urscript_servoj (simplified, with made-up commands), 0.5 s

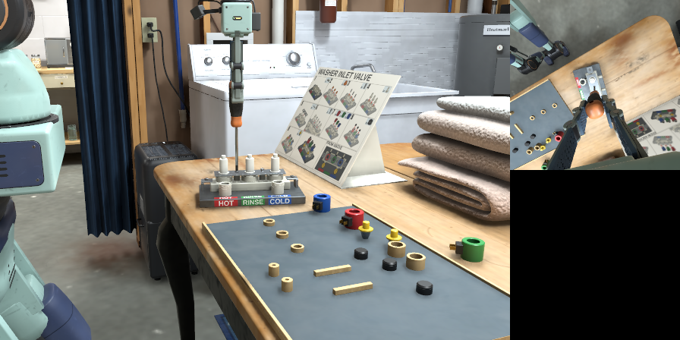R joints 2 42 57 94 142 -64 76, 450 309 1000, 0 1 -100, 20 98 1, 32. Torso joints 374. Camera 160 -765 1112, 28 93 -25, 96 -29 0
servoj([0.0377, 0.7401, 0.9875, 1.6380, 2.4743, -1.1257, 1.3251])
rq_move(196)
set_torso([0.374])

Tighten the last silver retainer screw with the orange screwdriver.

servoj([0.0621, 0.7265, 1.0334, 1.6105, 2.4843, -1.1806, 1.2093])
rq_move(255)
